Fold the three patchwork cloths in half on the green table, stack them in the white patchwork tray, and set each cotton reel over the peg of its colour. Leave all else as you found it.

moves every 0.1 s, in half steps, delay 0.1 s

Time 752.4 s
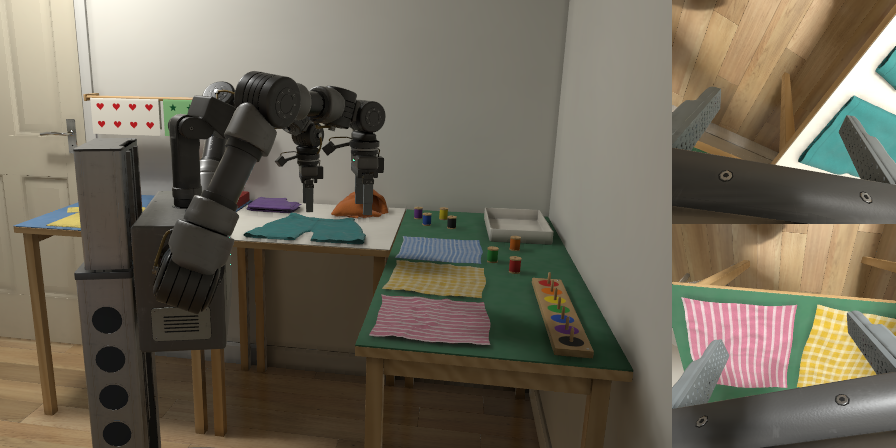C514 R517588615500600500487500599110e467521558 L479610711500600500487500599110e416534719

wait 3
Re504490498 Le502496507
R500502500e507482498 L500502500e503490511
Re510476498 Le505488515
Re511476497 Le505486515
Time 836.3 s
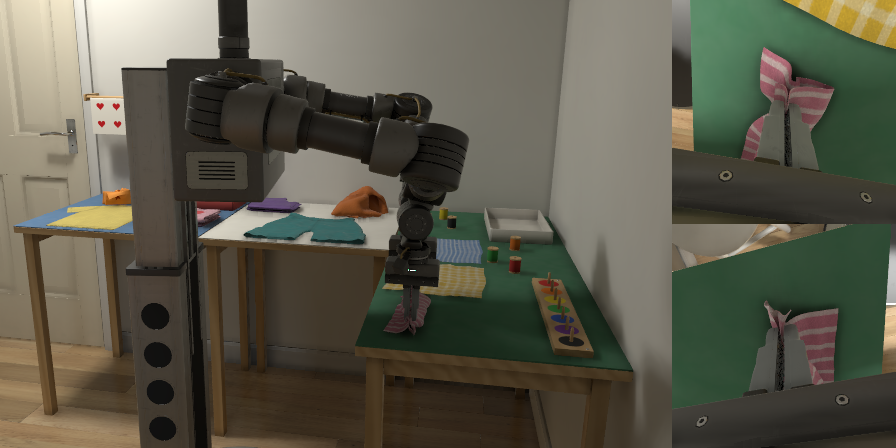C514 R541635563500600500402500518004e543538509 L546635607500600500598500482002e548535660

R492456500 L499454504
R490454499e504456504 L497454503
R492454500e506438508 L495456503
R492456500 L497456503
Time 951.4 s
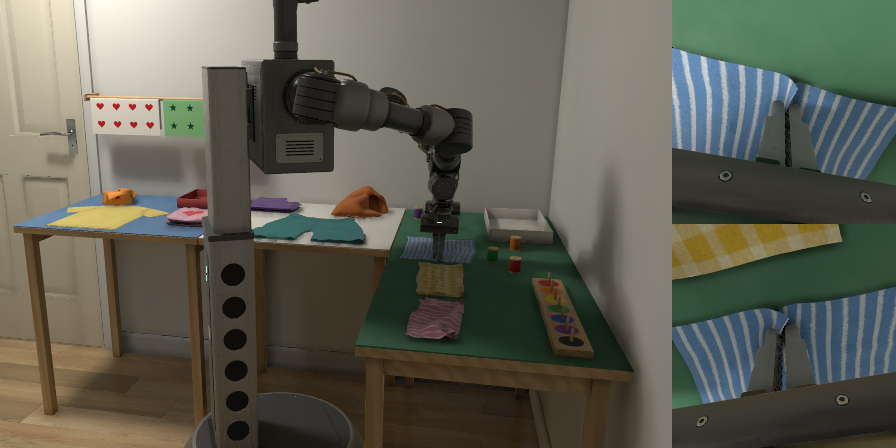C514 R577646700500600500402500519005e574546648 L586646747500600500598500481002e541539767

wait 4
L500508500
hold
L499506501
hold
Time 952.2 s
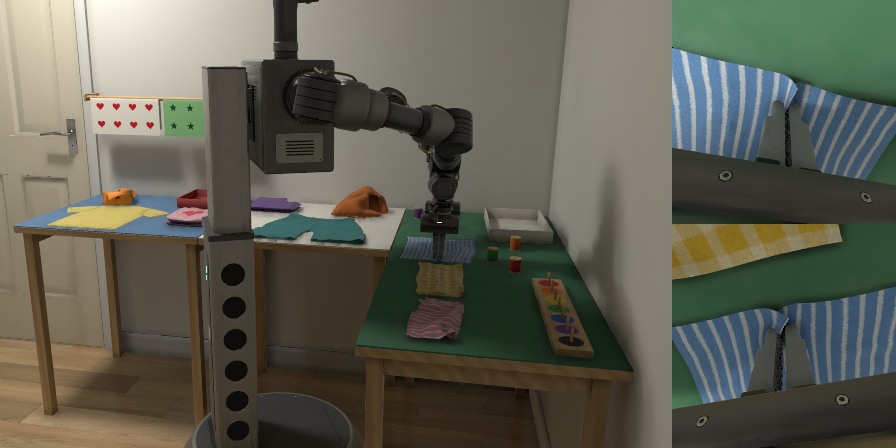C514 R577646700500600500402500519005e574546648 L586646747500600500598500481002e541539767

hold
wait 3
L500508500
hold
L499506501
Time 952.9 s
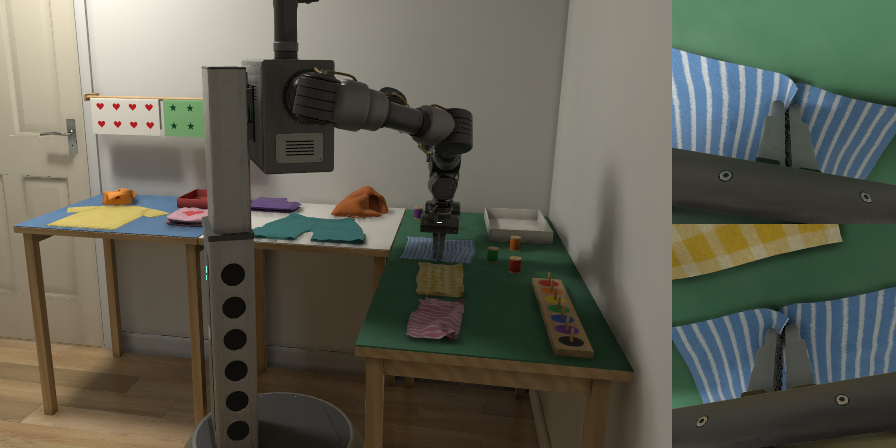C514 R577646700500600500402500519005e574546648 L586646747500600500598500481002e541539767

hold
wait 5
L500508500
hold
L499506501
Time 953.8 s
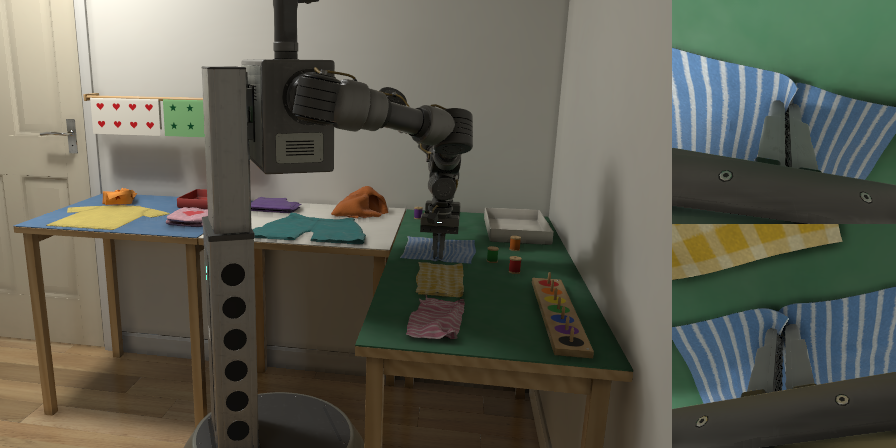C514 R577646700500600500402500519005e574546648 L586646747500600500598500481002e541539767

hold
hold
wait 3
R500494500 L500496500
R500484500 L500486500
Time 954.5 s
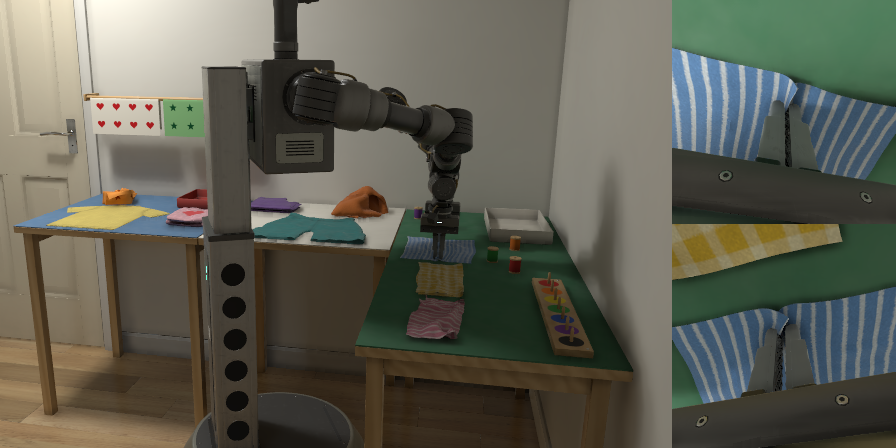C514 R577646700500600500402500519004e574546648 L586646747500600500598500481002e541539767

R501470501500502500495 L500472500
R500462500 L499462499
R499460501 L499460499
R497460500 L499460499
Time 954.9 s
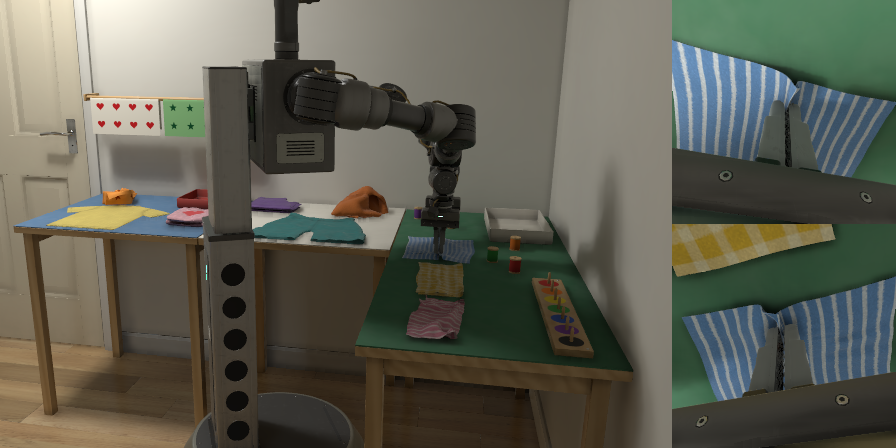C514 R577639701500600500402500520002e575542647 L586640747500600500598500481002e541534769

R500462500 L499462499
R500462500 L497462500
R500460500 L497462500
R497460500500498500500 L497460500
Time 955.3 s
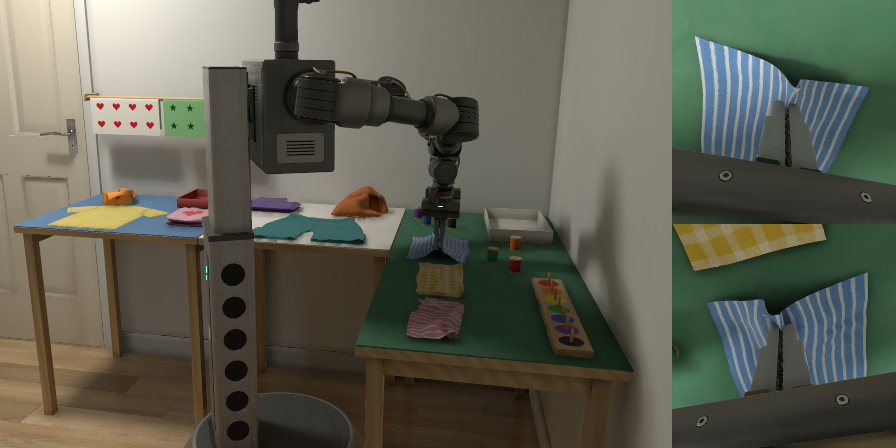C514 R577632701500600500402500520002e577537646 L586632747500600500598500481002e541529771

R499460499 L499460499
R499462501e504468498 L497460500
R497462503e501458501 L494462500501498501500
R496462502e502454507 L493462502
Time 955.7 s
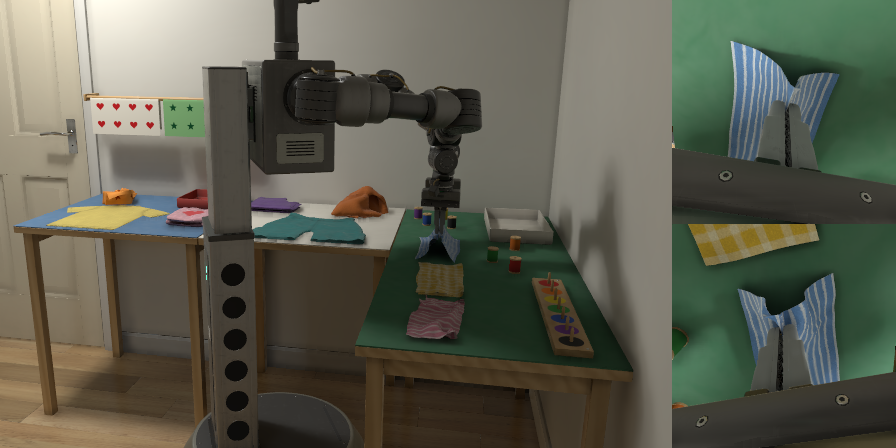C514 R577625701500600500402500519002e578531646 L585625747500600500598500481002e540524773

R490462502500498500500e500456503 L487462502
R483466501 L482466502
R478470504 L476470503
R472476504 L472474504
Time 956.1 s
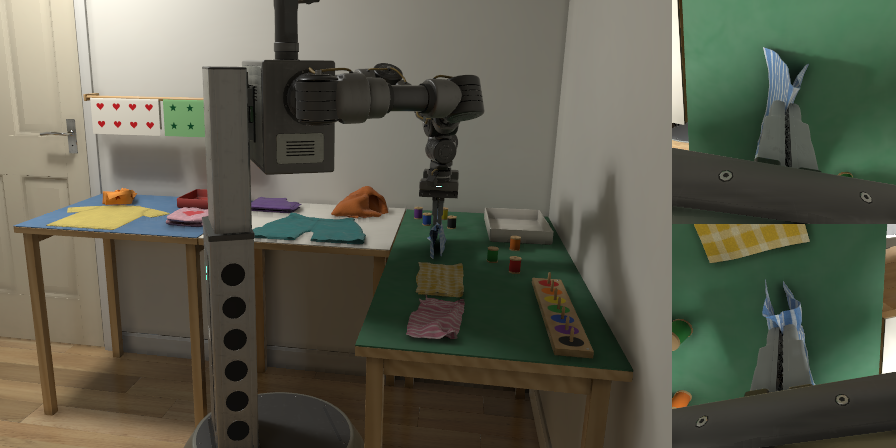C514 R574618701500600500402500518002e578524646 L582618747500600500598500482002e538518777

R468482506e495478512 L466482505e483478528
R464486508e491472516 L463486505e483480528
R462488506e491476516 L462488506e482484529
R461490505 L462490506e483486525
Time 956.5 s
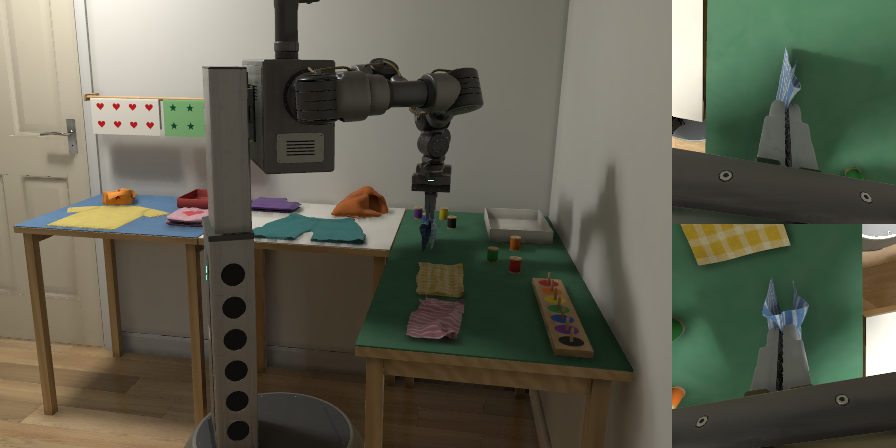C514 R569615703500600500402500518002e577521648 L577615748500600500598500482002e536515780

R462490506 L462492506
R465492506 L463492505
R472492504 L471492506
R477494501 L478494504
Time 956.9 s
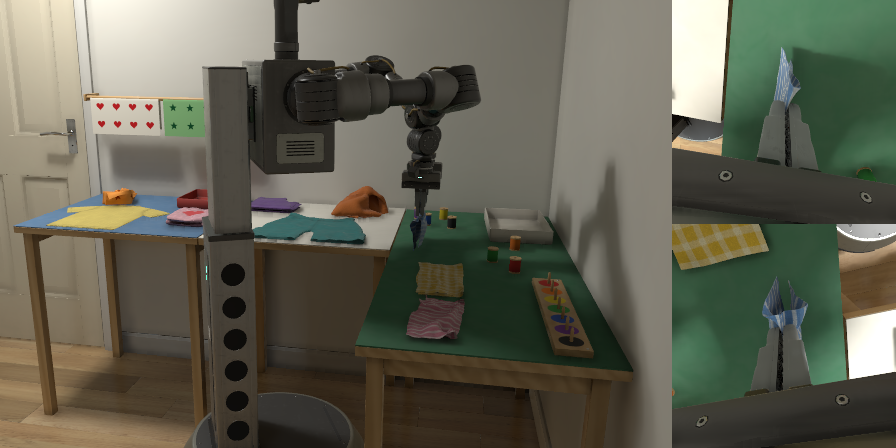C514 R561613704500600500402500518002e576519651 L569613749500600501598500482002e532513786

R487496502
hold
hold
hold
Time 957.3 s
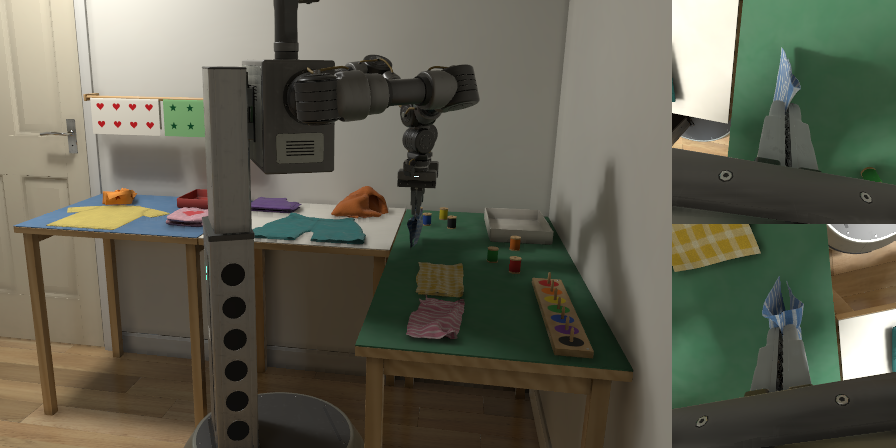C514 R559613704500600500402500518002e575519651 L568613750500600500598501482002e531513787

hold
hold
hold
hold
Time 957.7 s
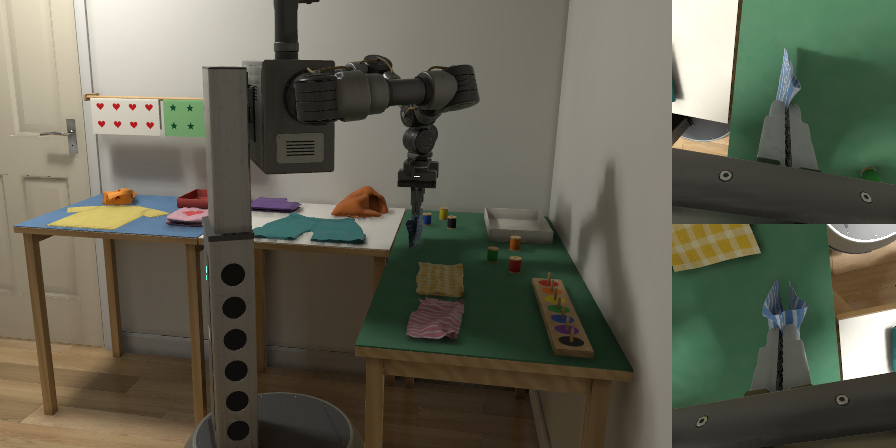C514 R559613704500600500402500518002e575519651 L568613750500600500598501482002e531513787

hold
hold
hold
hold
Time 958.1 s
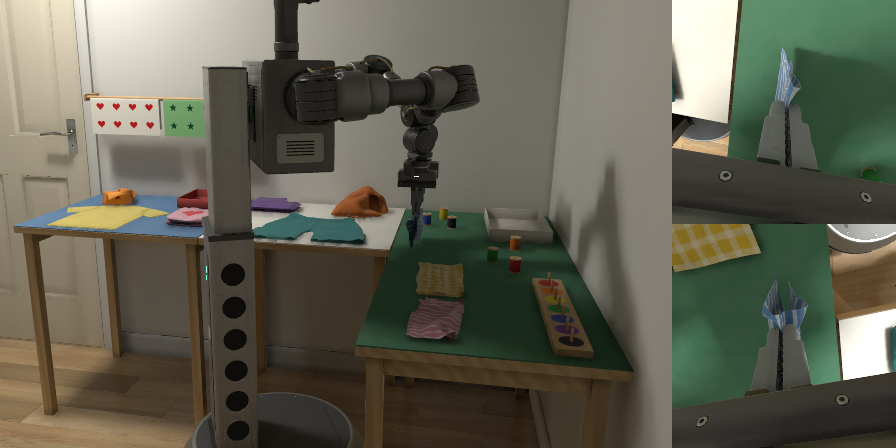C514 R559613704500600500402500518002e575519651 L568613750500600500598501482002e531513787

hold
hold
hold
R499508499 L500506500
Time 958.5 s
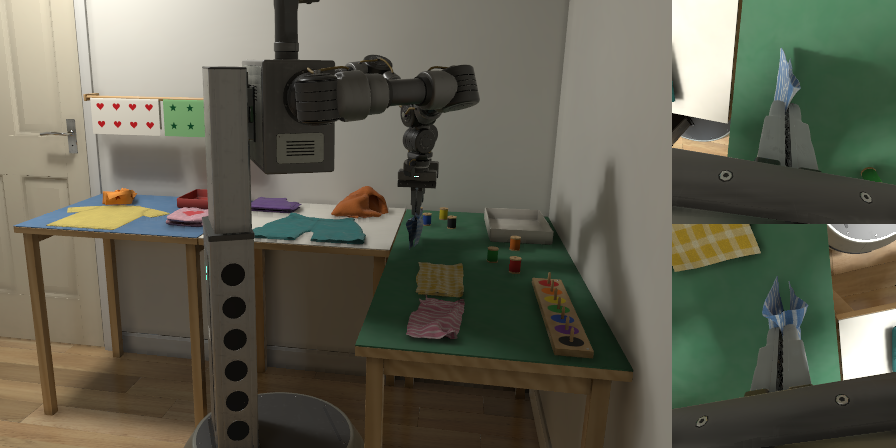C514 R559613704500600500402500518002e575519651 L568613750500600500598501482002e531513787

R501516499 L500514500499498499500
R504526498 L501524499
R508530497 L506528500
R512532495500498500500 L513530498
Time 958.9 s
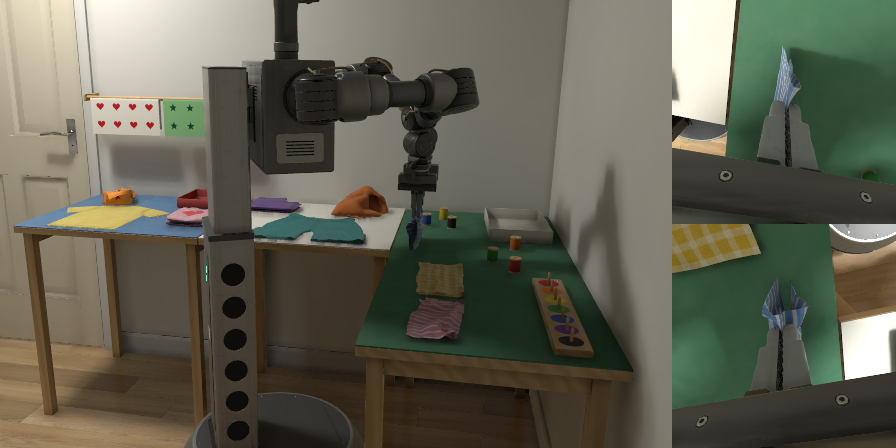C514 R560617704500600500402500518002e575522651 L568617750500600500598500483002e532516787

R518530495 L520528496
R525526496 L525526493
R528524496 L528522496
R529522494 L528522496
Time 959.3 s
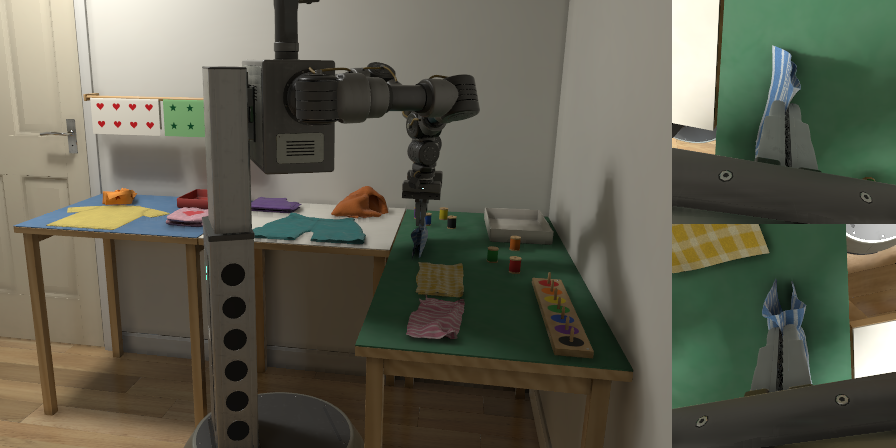C514 R564622703500600500401500517002e576525650 L572622749500600500598500483002e533519785

R527522494 L528522496
R528522496 L528522496
R528524496 L527524494
R528524496e500508500 L528524496
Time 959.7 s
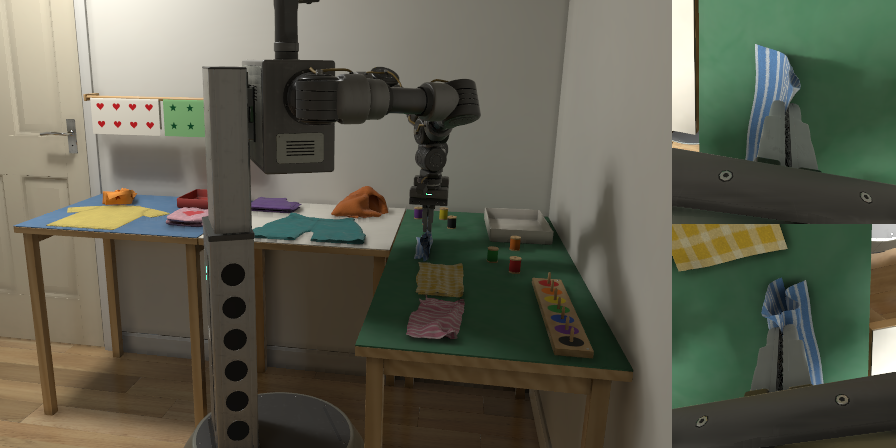C514 R570627702500600500401500517002e576529649 L578626748500600500598500483002e537524779

R525524496 L528524496
R525524496 L525524496
R525524496 L525524496
R527526494 L525524496
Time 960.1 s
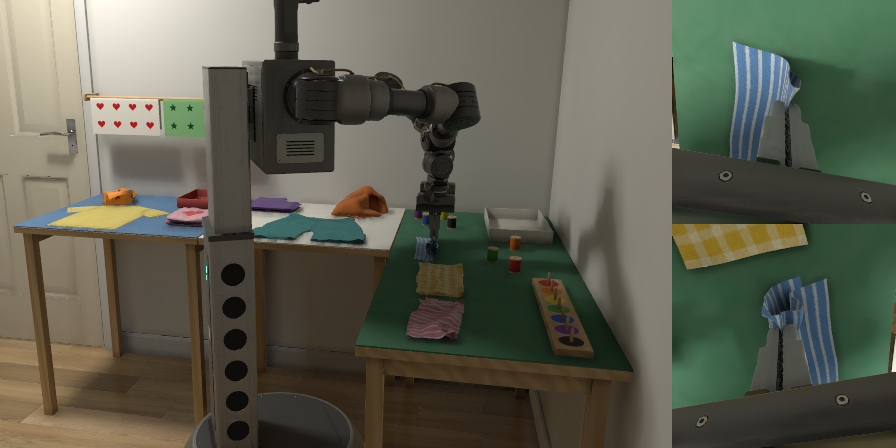C514 R575631701500600500402500517002e576531649 L583631747500600500598500483002e539528775

R525526496 L525526496
R525524496 L525526496
R525524496 L527524494
R525524496 L527524494
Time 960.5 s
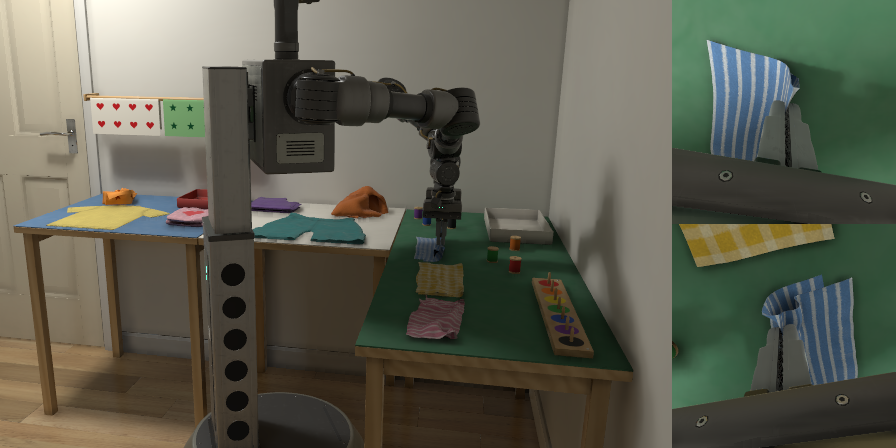C514 R580636700500600500402500517002e576534649 L588636746500600500598500483002e541532769

R527524494 L528522496
R529520494 L528522496
R529520494 L529520494
R531518495 L531518495
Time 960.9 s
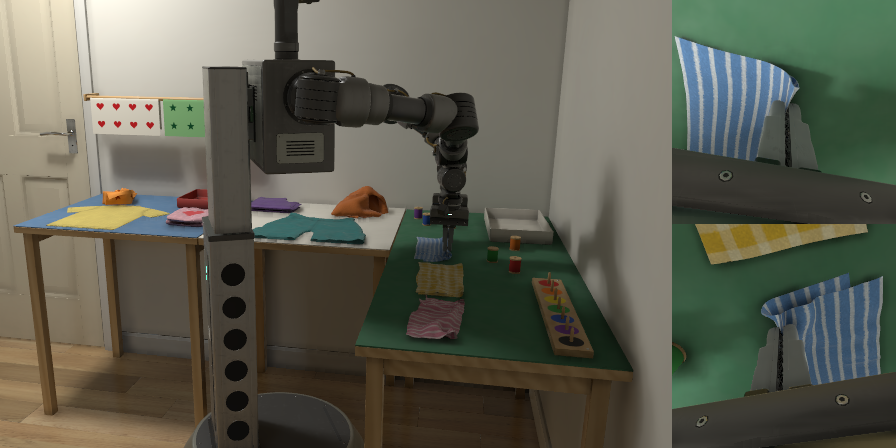C514 R585640699500600500402500517002e575537649 L593640745500600500598500483002e543537762

R531518495 L531516495
R527514497 L525514496
R518512498 L520510496
L510506498
